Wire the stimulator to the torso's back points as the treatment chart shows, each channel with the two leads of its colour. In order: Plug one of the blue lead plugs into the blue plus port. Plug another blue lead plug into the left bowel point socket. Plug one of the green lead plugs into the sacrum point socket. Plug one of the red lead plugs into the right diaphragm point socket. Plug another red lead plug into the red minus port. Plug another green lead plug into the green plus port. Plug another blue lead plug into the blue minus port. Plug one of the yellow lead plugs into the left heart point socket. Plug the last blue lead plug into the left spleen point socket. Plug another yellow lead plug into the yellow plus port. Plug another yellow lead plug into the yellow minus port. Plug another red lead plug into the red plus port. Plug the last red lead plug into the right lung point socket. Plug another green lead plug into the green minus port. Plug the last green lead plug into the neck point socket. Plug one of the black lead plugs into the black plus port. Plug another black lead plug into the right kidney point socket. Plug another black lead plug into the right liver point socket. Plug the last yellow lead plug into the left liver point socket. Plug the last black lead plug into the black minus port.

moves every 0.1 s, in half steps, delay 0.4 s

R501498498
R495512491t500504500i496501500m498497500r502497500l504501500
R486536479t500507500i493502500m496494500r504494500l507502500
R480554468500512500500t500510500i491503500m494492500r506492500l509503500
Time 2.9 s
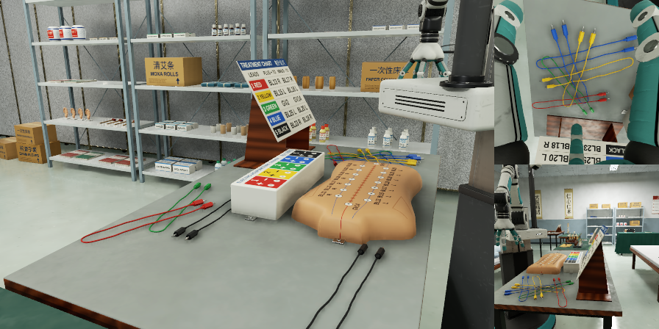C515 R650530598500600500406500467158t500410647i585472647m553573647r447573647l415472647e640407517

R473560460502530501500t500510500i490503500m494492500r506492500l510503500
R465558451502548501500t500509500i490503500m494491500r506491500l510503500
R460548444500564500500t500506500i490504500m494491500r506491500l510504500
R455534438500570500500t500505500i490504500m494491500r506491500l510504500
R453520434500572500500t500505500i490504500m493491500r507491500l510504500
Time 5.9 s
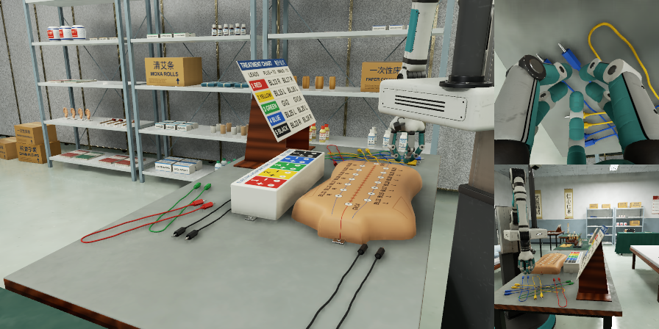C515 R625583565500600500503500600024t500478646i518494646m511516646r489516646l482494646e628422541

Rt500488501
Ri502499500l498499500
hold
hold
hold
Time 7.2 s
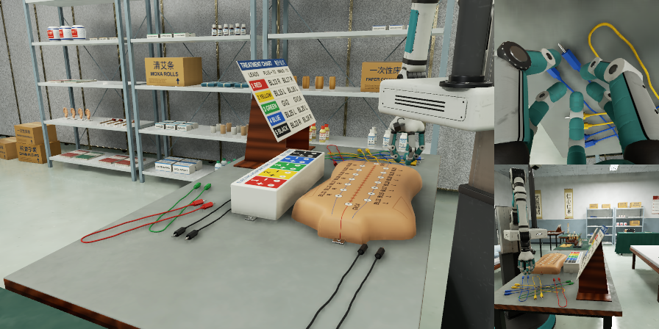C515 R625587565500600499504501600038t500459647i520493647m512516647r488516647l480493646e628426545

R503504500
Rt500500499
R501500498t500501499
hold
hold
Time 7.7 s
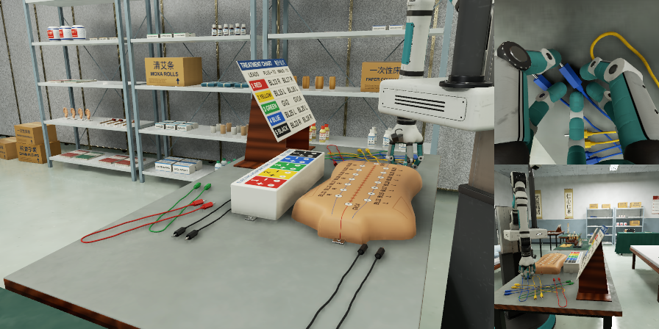C515 R625593565500600498505502600038t500459647i520493647m512516647r488516647l481493646e627430549

Rt500500501
hold
hold
hold
Rt500500499m499498500r501498500
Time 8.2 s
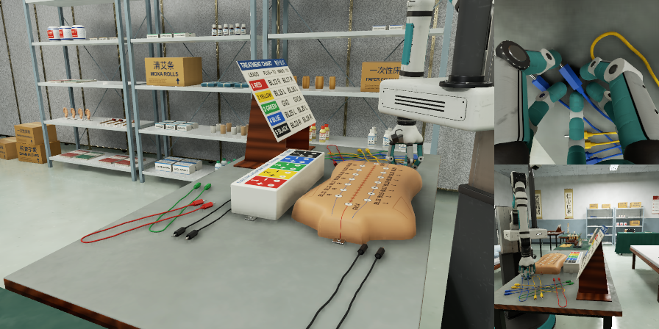C515 R625593565500600498505502600038t500460646i520493647m512516647r488516647l481493646e627430549

Rm496495500r504495500
Rt500500498
Rt500499500
hold
hold
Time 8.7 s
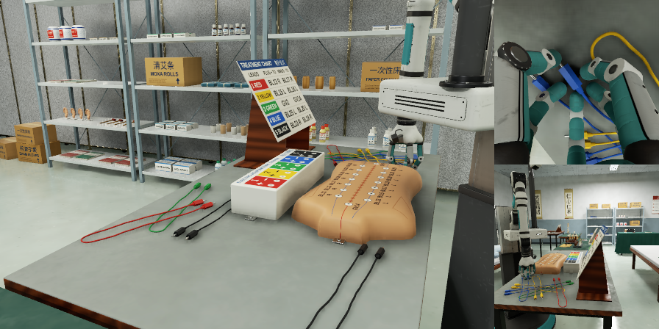C515 R625593565500600498505502600036t500460646i520493647m511515647r489515647l481493646e627430549

Rt500500501
hold
hold
Rt500501500
Rt500502499
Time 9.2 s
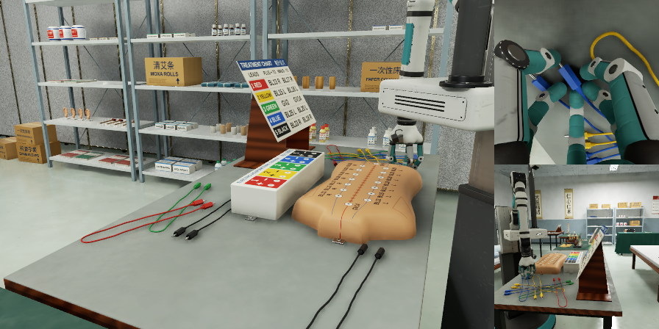C515 R625593565500600498505502600030t500459646i520493647m508512647r492512647l481493646e627430549

Rt500503499
hold
R501498498t500499500
R501488498t500498501
R501474498
R501474498
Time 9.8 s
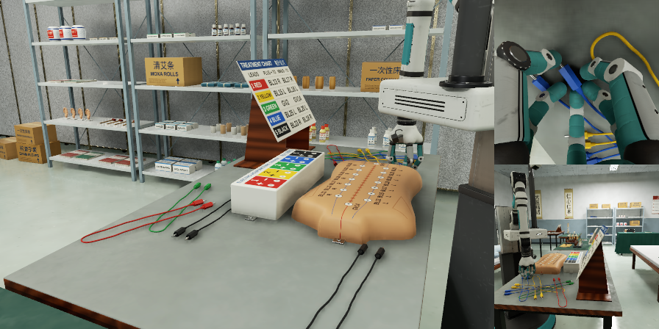C515 R625593565500600498505502600029t500461646i520493647m508512647r492511647l481493646e627430549

hold
hold
Rt500501500m499499500r501499500
R501498498t500505500i496501500m497496500r503496500l503501500
R501496498t500506500i496502500m497495500r503495500l504502500
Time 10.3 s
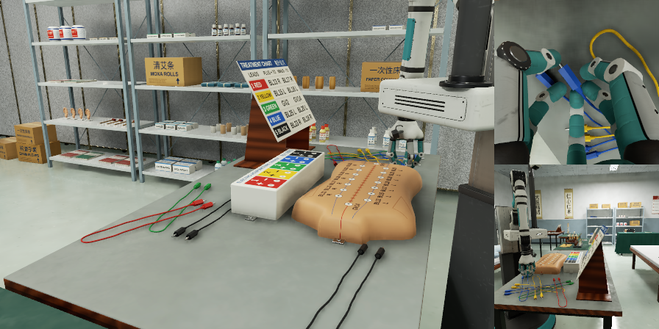C515 R625589565500600498505502600030t500459647i520493647m508512647r492512647l481493646e627427546

Rt500506500i495502500m496495499r504495499l504502500
Rt500501500i495502500m499499499r501499499l505502500
Ri495502500l505501500
Ri495502500l505501500
Ri494502500l505502500
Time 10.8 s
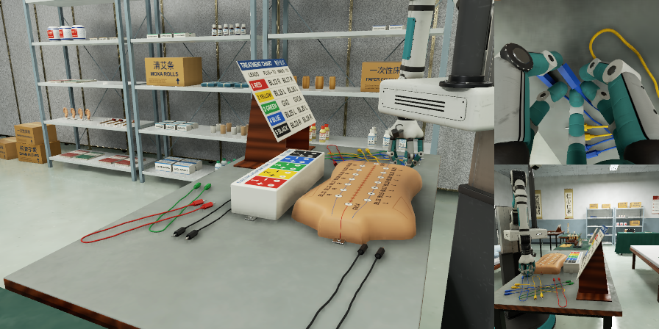C515 R625589565500600498505502600023t500464647i517494647m507509648r493509648l483494647e627427546

Rt500503500i496501499m499498499r501498499l503501499
Rt500514494i482506487m489485488r511485488l518506488
Rt500525489i469510474m481474475r519474475l531510475
Rt500528484i463512464m478469466r522469466l537512465
Rt500519490i467512468m480472469r520473470l533513468
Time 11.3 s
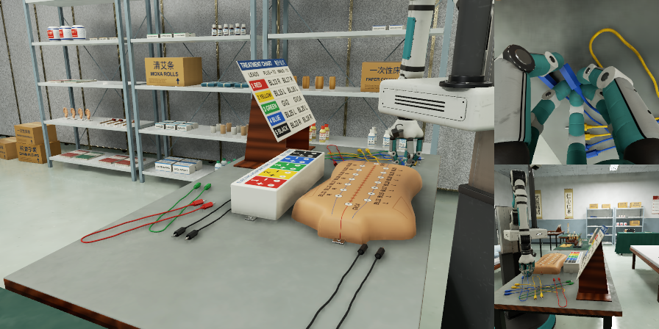C515 R625589565500600498505502600023t500464647i512496648m506509647r494509647l487496648e627427546

hold
R501496498m480474470r520475471
R501494498
R501492498
R501490498
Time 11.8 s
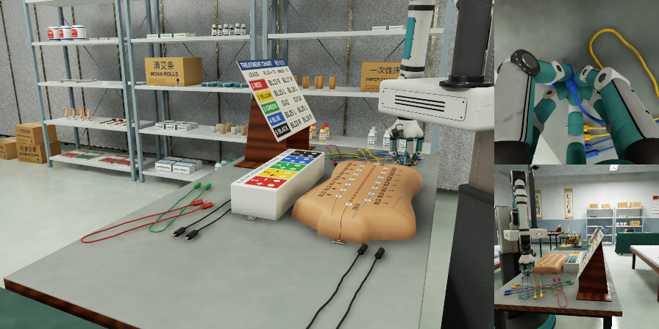C515 R625589565500600498505502600007t500476643i508495645m504504644r496502643l491495645e627427546

R501488498
R501482498
R501476498
R503462497502500501500
R501444498504500501500
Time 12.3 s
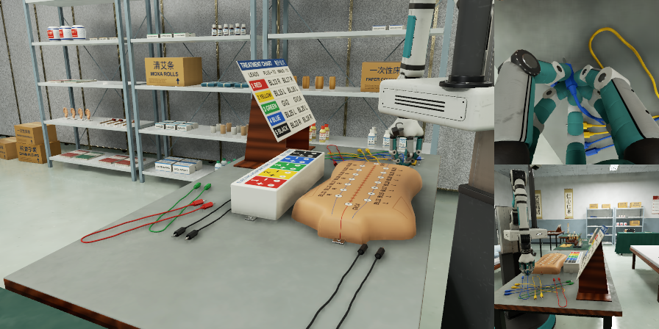C515 R625587565500600498505502600007t500476643i508495645m505504644r496502643l491495645e628425544

R501418498
R500396497
R495382496500502500500
R487378494500504500500
R456396485498508499500
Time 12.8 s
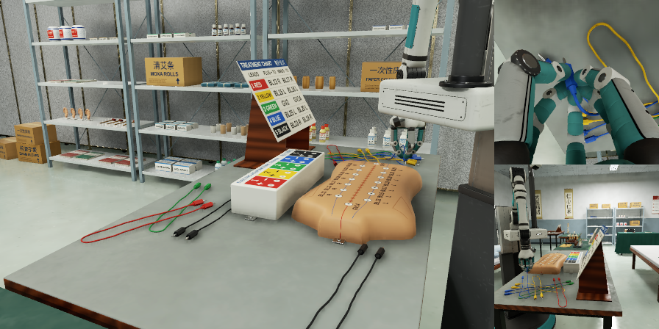C515 R625576565500600500505500600007t500476643i508495645m505504644r496502643l491495645e629415531

R419426473497510500500
R393460464499512502500
R382484461499512502500
R378496460499512502500
R376500459499512502500
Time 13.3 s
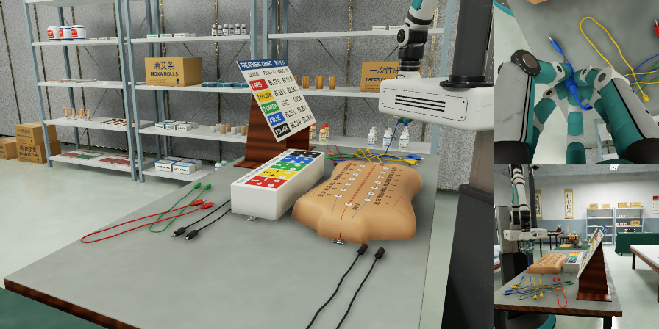C515 R618547562500600501509499600007t500476643i508495645m505503644r496502643l491495645e631402501

R376500456499512502500
R378500457499512502500
R378500457497512503500
R378502457497512503500
R379508458500510503500
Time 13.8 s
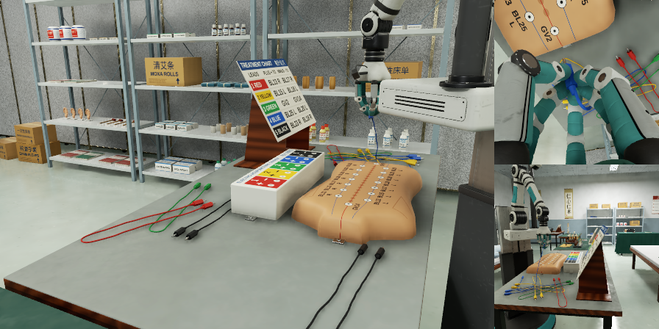C515 R585543552501600501520499598007t500476643i508495645m505503644r496502643l491495645e622403499

R381518460500510503500
R406540467497512503500
R441562478497512503500t500519489i466514468m478473469r521474470l534514468
R472566490500510503500
R491554495500506503500
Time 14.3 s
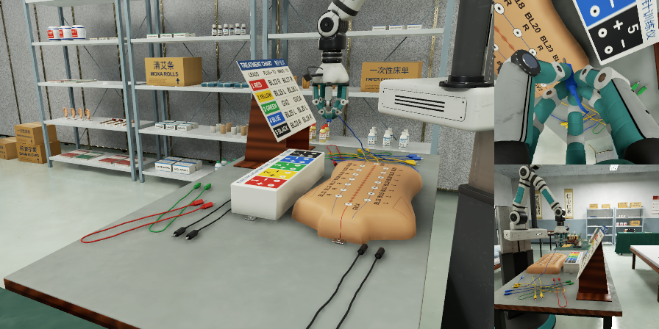C515 R552545540501600501531499595007t500476643i508495645m505503644r496502643l491495645e606407502

R500532497
hold
hold
R504498498
hold
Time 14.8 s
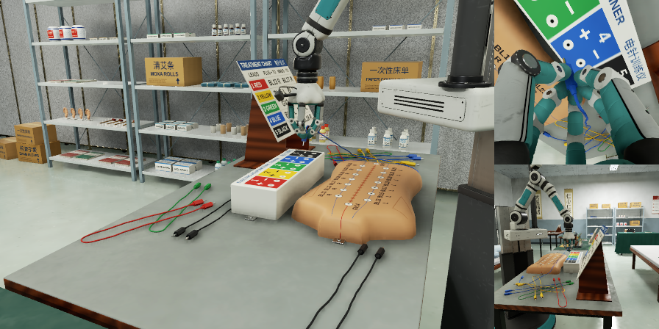C515 R540559536500600500538500592007t500476643i508495645m505504644r496502644l491494645e593415507

R501504498
R500516500
R499526502
R499528504
R500522503
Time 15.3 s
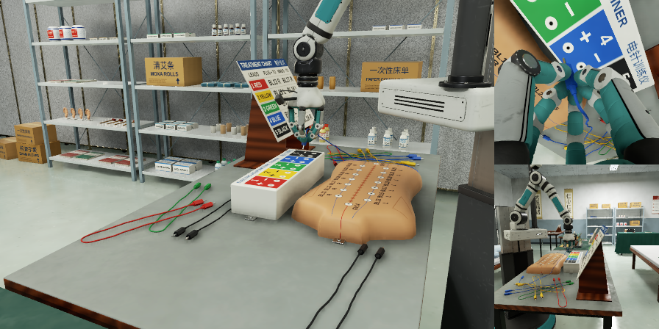C515 R540560536500600500538500592007t500476643i508495645m505504644r496502644l491494645e593415507

R502516501
R503512500
R504508498
R506506499
R506504499
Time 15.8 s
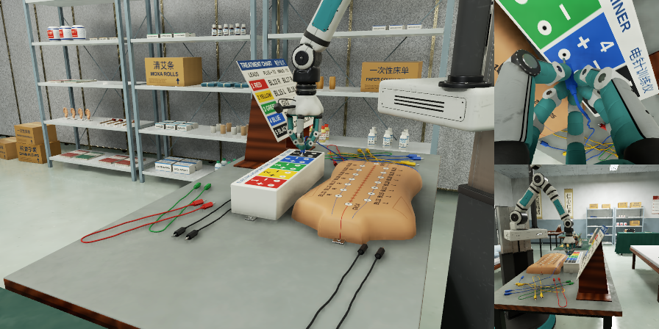C515 R539566537500600500538500592007t500476643i508495645m505504644r496502644l491494645e588419510

R506504499
R506504499
R504506501
R504504501
R504504498
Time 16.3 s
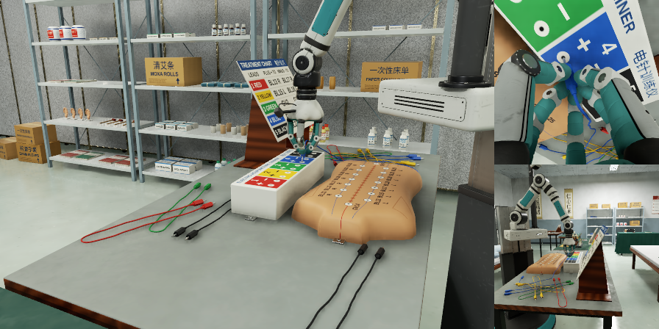C515 R540569537500600500538500592007t500476643i508495645m505504644r496502644l491494645e587420511

R501504496
R499504494t500519489
R499504492
R499504489
R497504487
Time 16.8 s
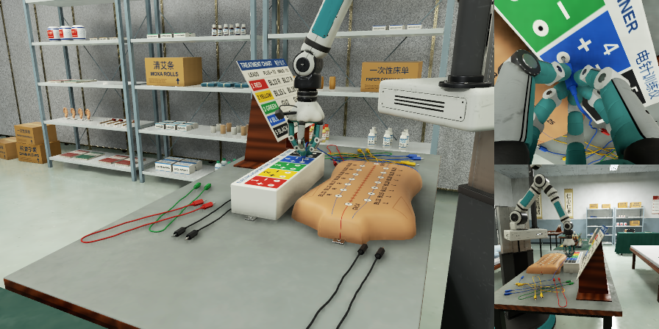C515 R540570537499600500538500592007t500476642i508495645m505504644r496502644l491495645e586420511

R499506486
R497506485
R499508486t500517490
R502512491
R502518494m478472468l535514468
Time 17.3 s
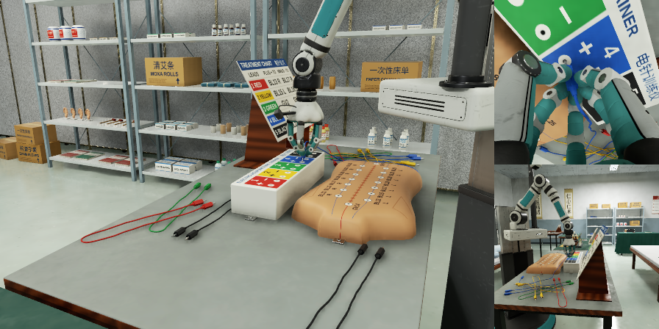C515 R539570536500600500538500592006t500478642i508496645m505504645r496503644l491495645e586420510

R502522494t500517490i465513468
R502522494
R504520495
Rr521473469l535513468
hold
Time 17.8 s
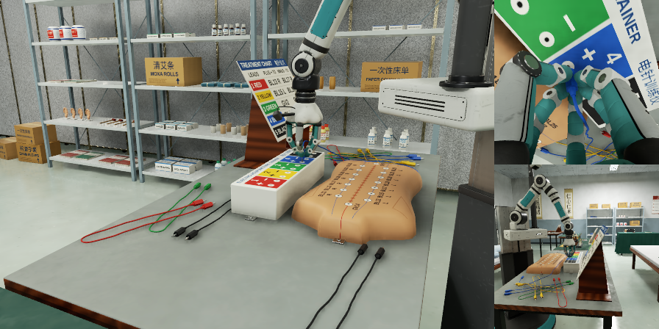C515 R538571535499600500538500592006t500479641i508496645m505504645r496503644l491496645e585421510

hold
R504510495
R504502495
R504496495
R504488495i465513467
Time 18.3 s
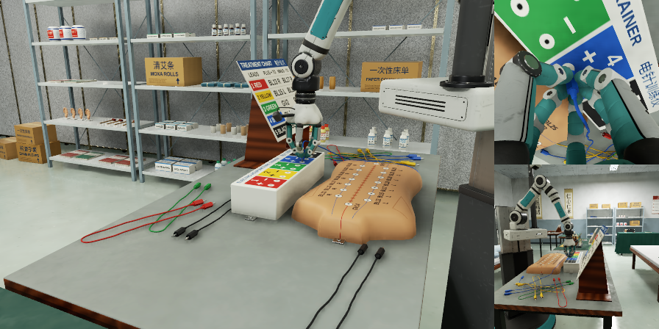C515 R538571535499600500538501592005t500479641i508496645m505505645r496503644l491496645e585421510

R501486498500488500500
R498486499500476500500
R496486499500464500500r522474469
R494486501500456500500
R494486501500454500500
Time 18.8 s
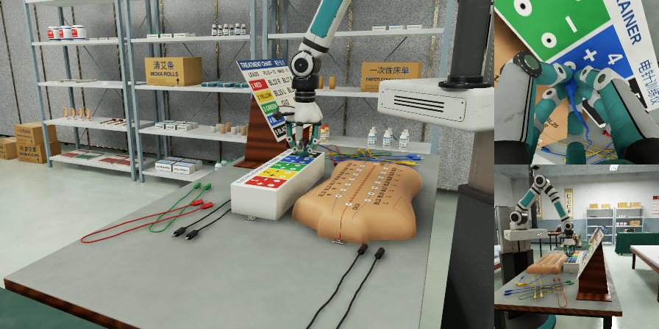C515 R538569534500600500535500594006t500478642i508495646m505504645r496502644l490495646e586420509

R494486501500452500500
R494486501500452500500
R494486501500454500500
R493486499500454500500
R493486499500452500500
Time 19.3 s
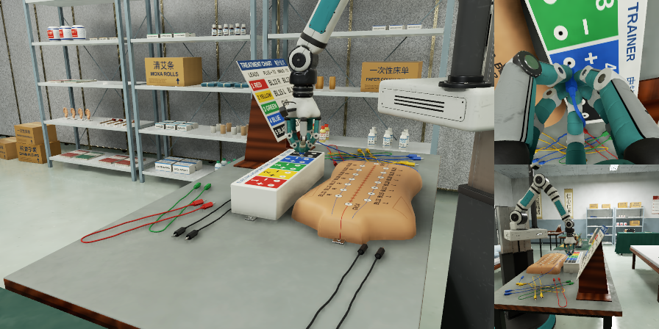C515 R536566535500600500495500600006t500478642i508495646m505504645r496502644l490495646e587419508

R494486501500452500500
R496486502500454500500
R494486501500454500500
R494486501500456500500
R496490499500468500500
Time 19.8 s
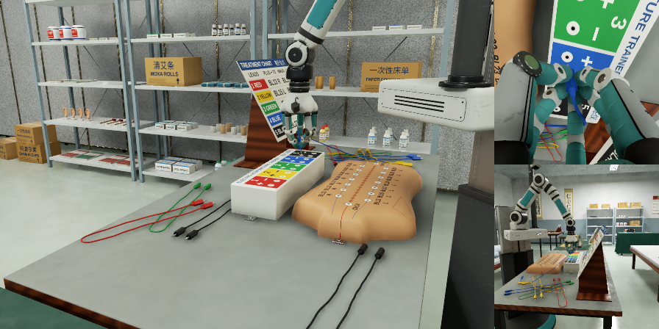C515 R534563535500600500452500588006t500478642i508495646m505504645r496502644l490495646e588418507

R497492500500480500500
R500494500500490500500
hold
hold
hold
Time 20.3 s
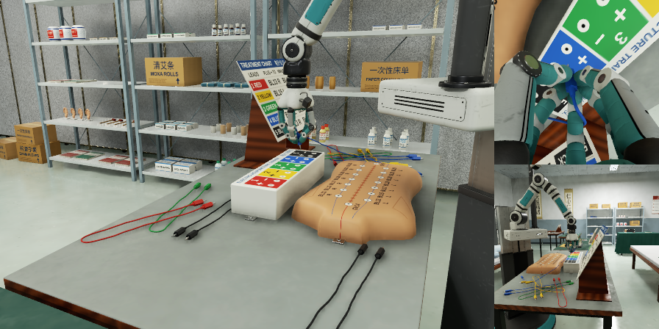C515 R532560535501600500425500567006t500478642i508495646m505504645r496502644l490495646e589417507

hold
hold
hold
hold
R504500498
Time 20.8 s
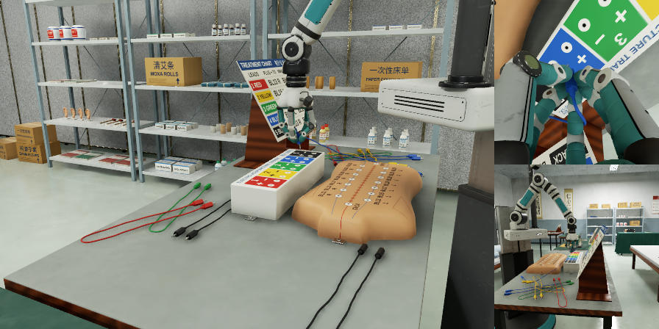C515 R532560535501600500425501566006t500478642i508495646m505504645r496502644l490495646e589417507

R505504497
R504508495
R504512495
R504516495
R507522495
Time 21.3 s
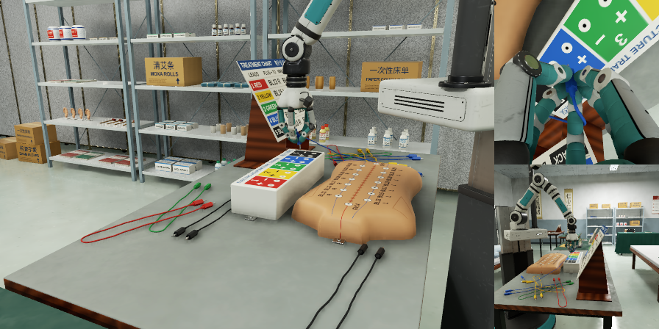C515 R532561535501600500425501566006t500478642i508495646m505504645r496502644l490495646e588417507

R507526495
R505528497
R503518497
hold
hold
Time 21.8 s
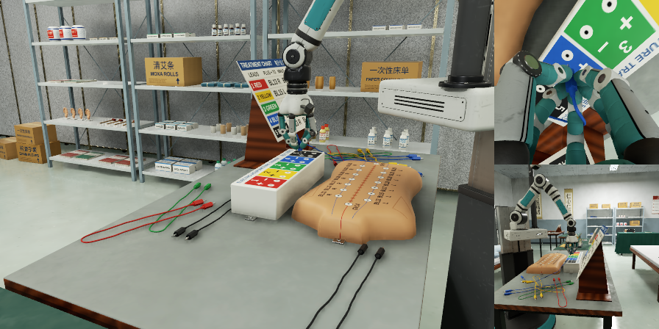C515 R533566534501600500425501566006t500478642i508495646m505504645r496502644l490495646e585420508

hold
hold
hold
hold
hold
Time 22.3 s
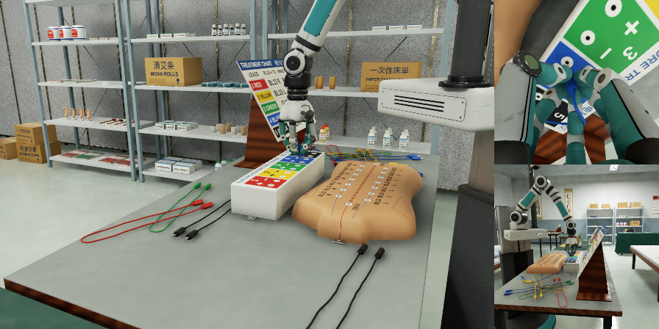C515 R533569534501600500425501566006t500478642i508495646m505504645r496502644l490495646e584421509

hold
hold
hold
hold
hold
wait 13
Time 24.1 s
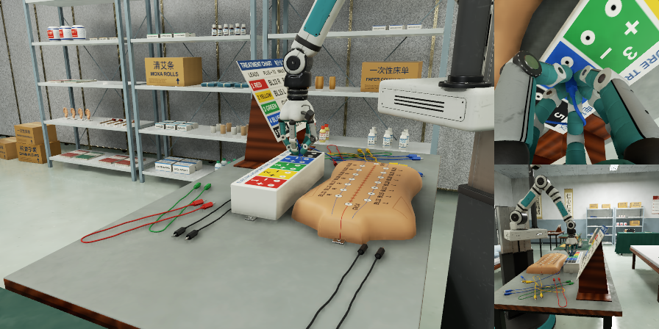C515 R533569534501600500425501566006t500478642i508495646m505504645r496502644l490495646e584421509

hold
hold
hold
hold
hold
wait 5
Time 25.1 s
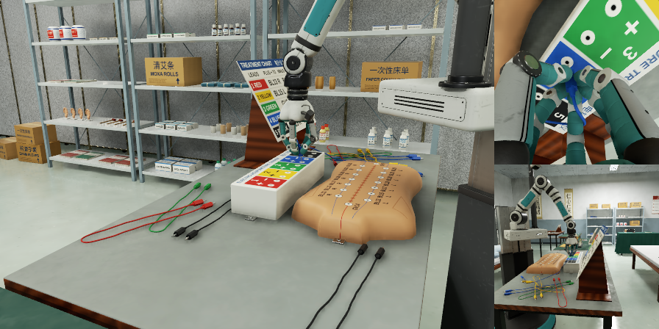C515 R533569534501600500425501566006t500478642i508495646m505504645r496502644l490495646e584421509

hold
hold
hold
hold
hold
Rt500518490
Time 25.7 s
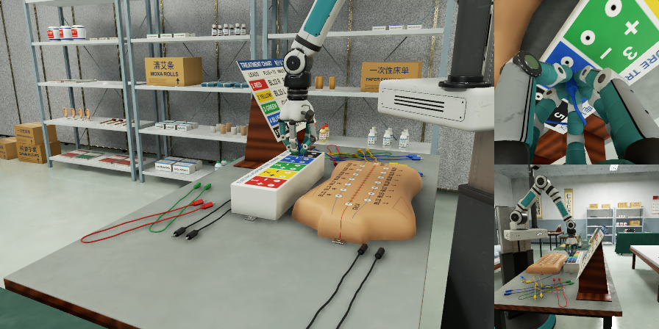C515 R533569534501600500425501566006t500478642i508495646m505504645r496502644l490495646e584421509

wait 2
Rm478472468l536515467
hold
Rt500518489
Rm477471467
R504498498r522473468
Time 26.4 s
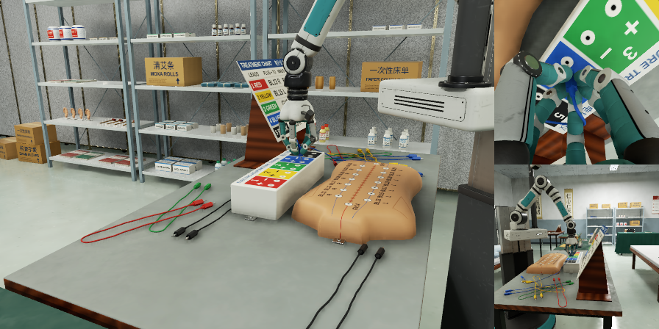C515 R533569534501600500425501566006t500478642i508495646m505504645r496502644l490495646e584421509

R504500495i464514466
R504500495
Rl536515466
R503502500
R503504503
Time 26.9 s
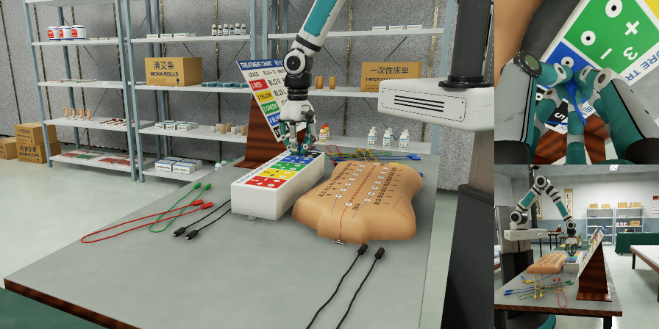C515 R533569534501600500425501566006t500478642i508495646m505504645r496502644l490495646e584421509

R503506503
R504508498
R507508495
R508506494
R509506492
